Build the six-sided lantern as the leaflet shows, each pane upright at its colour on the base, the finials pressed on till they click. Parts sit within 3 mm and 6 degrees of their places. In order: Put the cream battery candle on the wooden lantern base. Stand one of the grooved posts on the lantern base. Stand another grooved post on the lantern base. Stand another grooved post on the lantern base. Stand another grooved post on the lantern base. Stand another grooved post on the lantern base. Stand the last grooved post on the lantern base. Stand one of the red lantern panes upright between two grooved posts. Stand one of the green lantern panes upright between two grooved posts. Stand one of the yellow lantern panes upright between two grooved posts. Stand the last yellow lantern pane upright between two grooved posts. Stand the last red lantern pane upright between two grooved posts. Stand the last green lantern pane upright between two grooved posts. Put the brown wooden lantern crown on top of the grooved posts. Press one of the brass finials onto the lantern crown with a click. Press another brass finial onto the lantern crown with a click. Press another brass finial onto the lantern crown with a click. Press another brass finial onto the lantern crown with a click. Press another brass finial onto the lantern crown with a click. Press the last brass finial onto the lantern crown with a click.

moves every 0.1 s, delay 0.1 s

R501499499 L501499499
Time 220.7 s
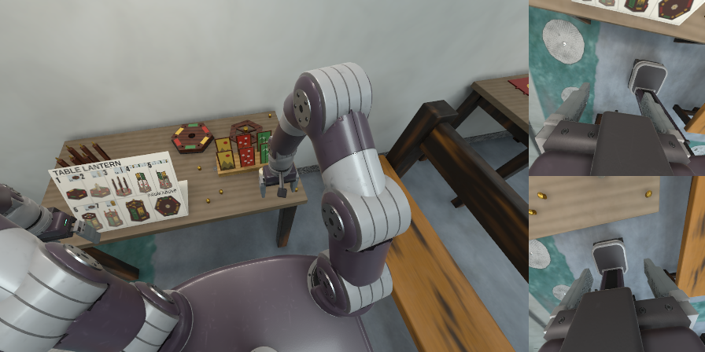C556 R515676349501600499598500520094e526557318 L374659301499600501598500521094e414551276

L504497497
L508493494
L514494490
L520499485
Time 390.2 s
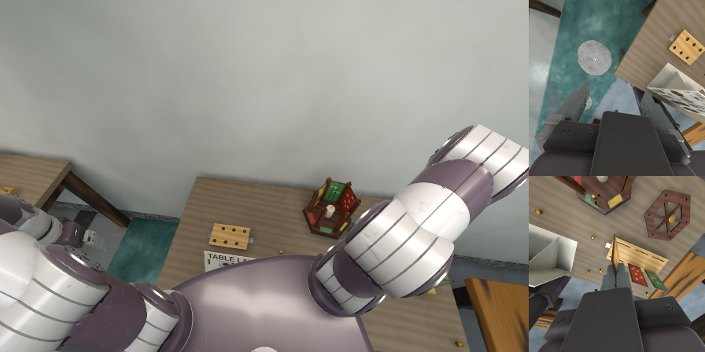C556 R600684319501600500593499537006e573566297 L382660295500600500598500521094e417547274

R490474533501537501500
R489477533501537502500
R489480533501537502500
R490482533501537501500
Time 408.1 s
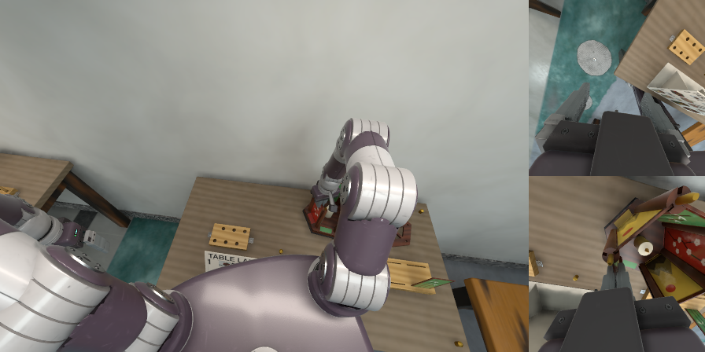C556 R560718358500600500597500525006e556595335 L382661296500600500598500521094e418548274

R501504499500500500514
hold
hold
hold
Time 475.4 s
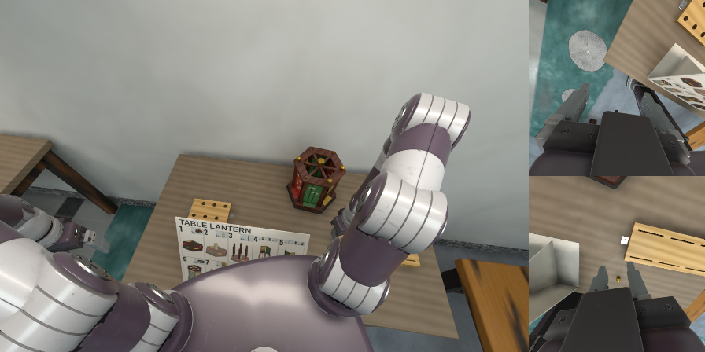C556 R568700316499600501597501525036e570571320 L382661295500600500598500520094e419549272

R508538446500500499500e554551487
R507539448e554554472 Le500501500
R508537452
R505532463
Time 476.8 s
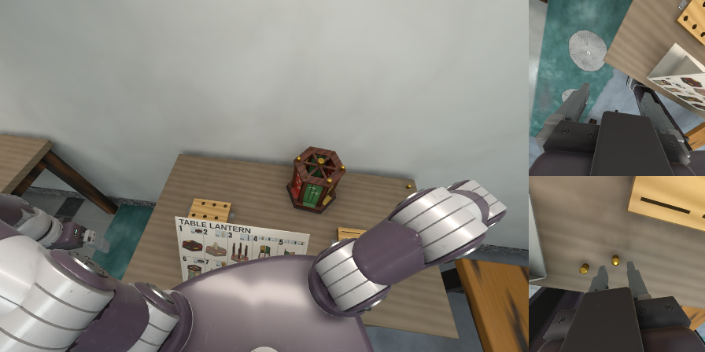C556 R572725287500600501597500525036e600605300 L382660295500600500598500521094e418549273

R500500500
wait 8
R499499500
hold
hold
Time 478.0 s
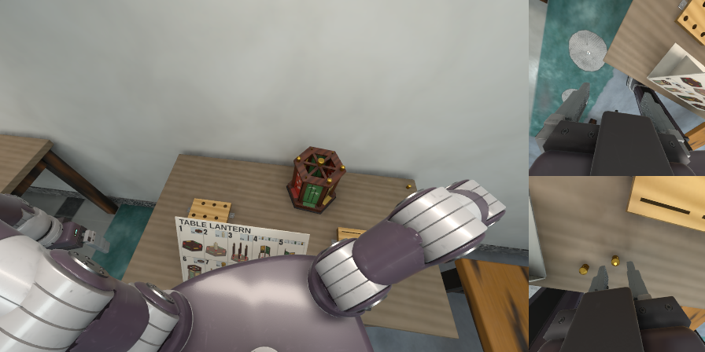C556 R572725287500600501597500525036e600605300 L382660295500600500598500521094e418549273

hold
R498509501
R496519502
R497521502499500500500
R499518501
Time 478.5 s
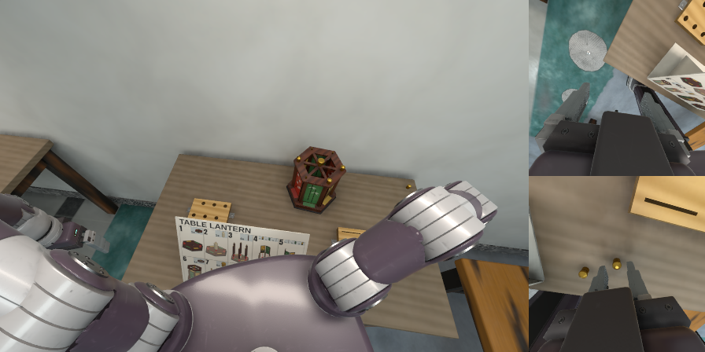C556 R571729287500600500597500525036e600609302 L382660295500600500598500521094e418549273

R500511500
hold
hold
hold
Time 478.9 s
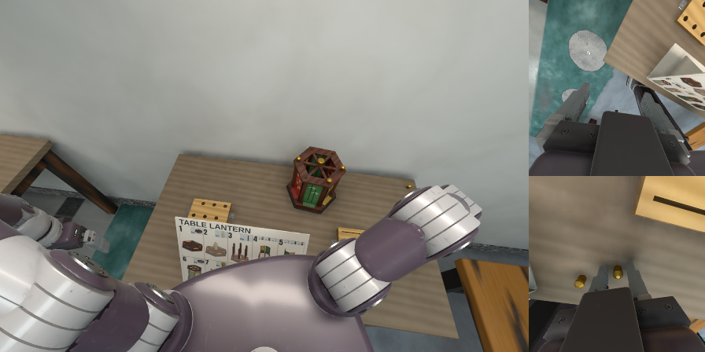C556 R571734287500600500597500525036e599615303 L382660295500600500598500521094e418549273

R500500500500500500464
hold
hold
hold
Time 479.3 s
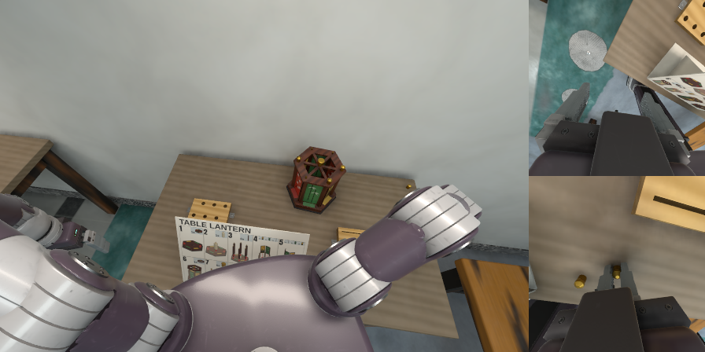C556 R571734287500600500597500525016e599615303 L382660295500600500598500521094e418549273

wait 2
R501490506
R503479514
R506472528501500500500
R505467540
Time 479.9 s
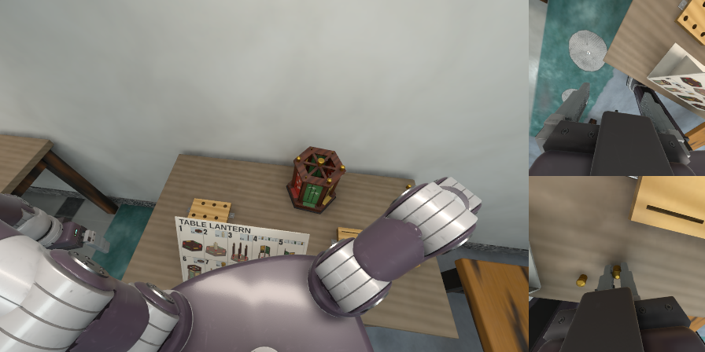C556 R571730290500600499597500525016e597610307 L382660295500600500598500521094e418549273

R497463546
R489460548
R483459547
R480459546
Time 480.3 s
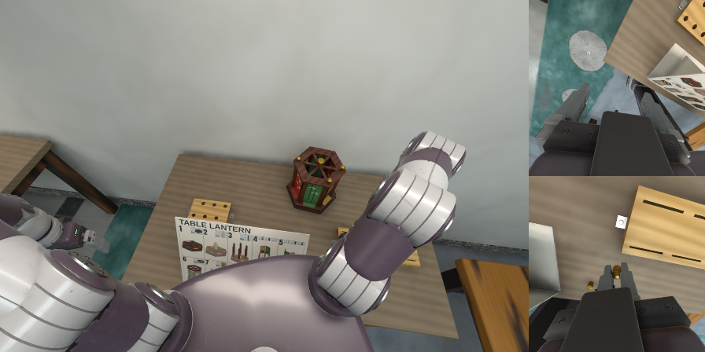C556 R571715308501600500597499525016e581590322 L382660295500600500598500521094e418549273

R479460545
R478459544
R478459543500500502500
R478459544e470467490
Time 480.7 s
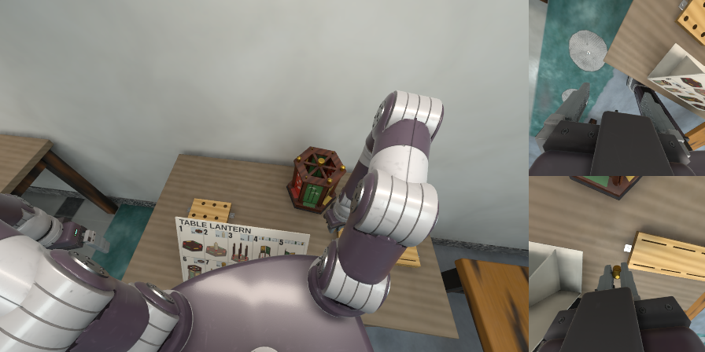C556 R563698327502600500597499525016e562571325 L382660295500600500598500521094e419549273

R477459545500500501500
R476459545
R475461545
R475464546
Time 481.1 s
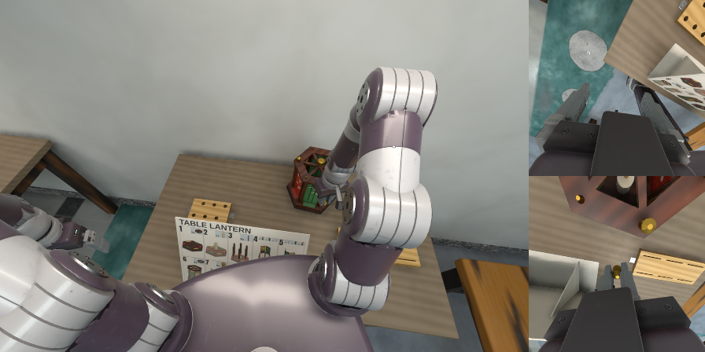C556 R554681346501600500597499525016e550559321 L382660295500600500598500521094e418549273

R476472545
R479482541
R486497528
R493509514
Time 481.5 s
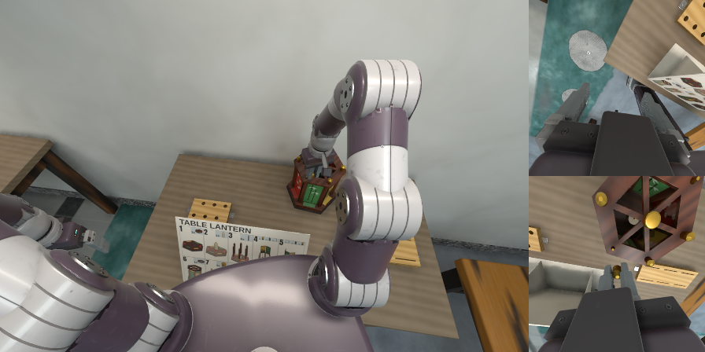C556 R544670364501600499597499525016e543557322 L382660295500600500598500521094e419549273

R498509504
R500503500
hold
hold
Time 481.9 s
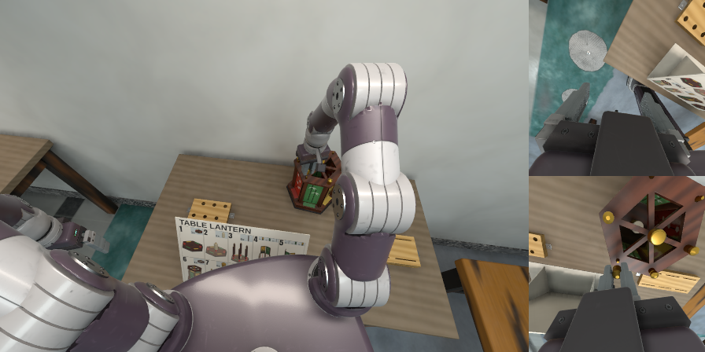C556 R542673368500600500597500525016e542560325 L382660295500600500598500521094e419548272

hold
hold
R501499499
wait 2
R501499499
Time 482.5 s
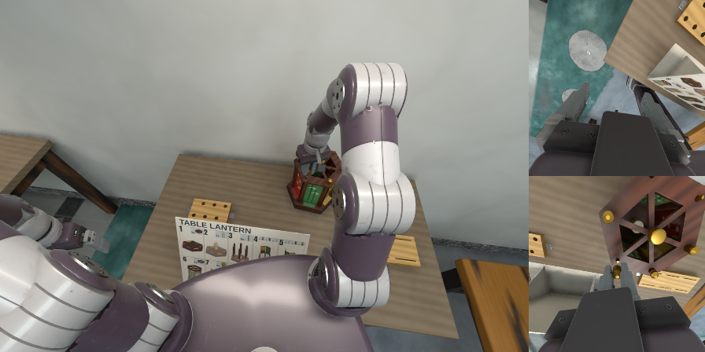C556 R542673368500600500597500525016e542560325 L382660295500600500598500521094e419549273

hold
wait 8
R501508499
R502516499
R502515499
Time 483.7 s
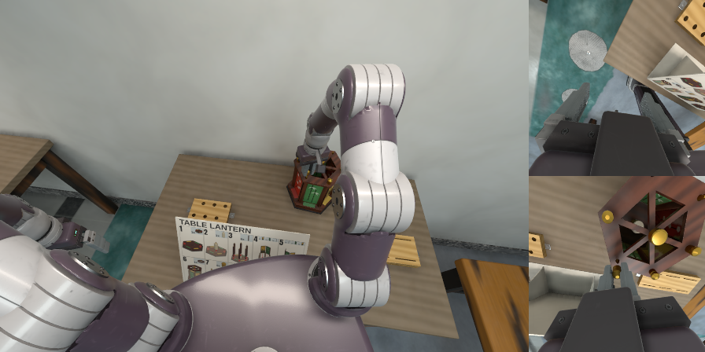C556 R542675368500600500597500525016e542561326 L382660295500600500598500521094e419548273

R501508500
R500504500
R500503500
R501503499
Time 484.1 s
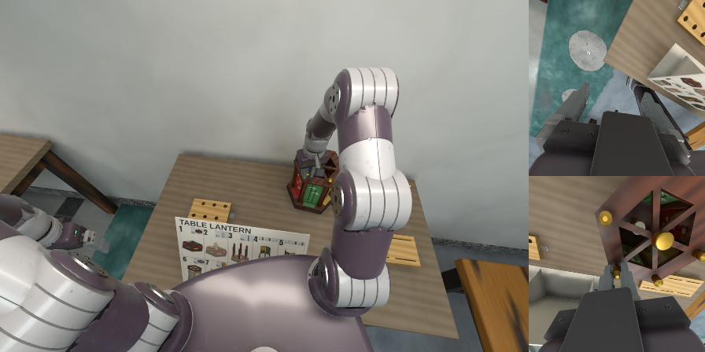C556 R542679368500600500597500525016e542564328 L382660295500600500598500521094e419548272

R501503499
R501502499
hold
hold
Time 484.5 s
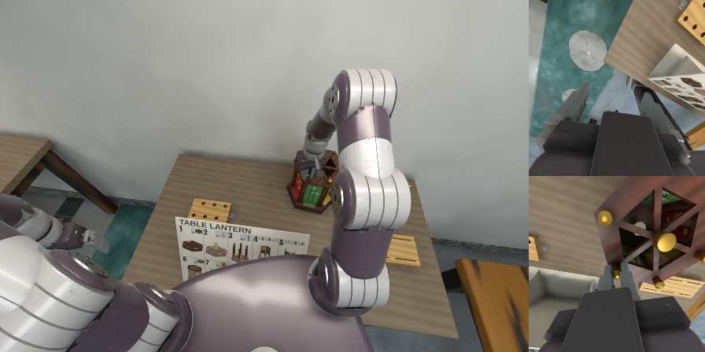C556 R543680368500600500597500525016e543565329 L382660295500600500598500521094e419549272

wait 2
R500502499
R500504499
hold
R501501499
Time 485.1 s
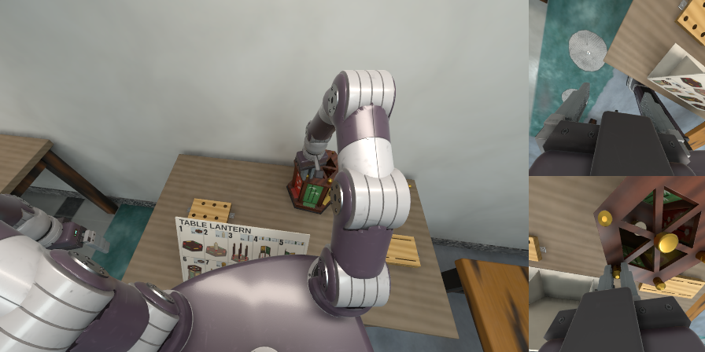C556 R542681368500600500597500525016e543565330 L382660295500600500598500521094e419549273

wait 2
R501504499
R501506499
R501507498
R501508499
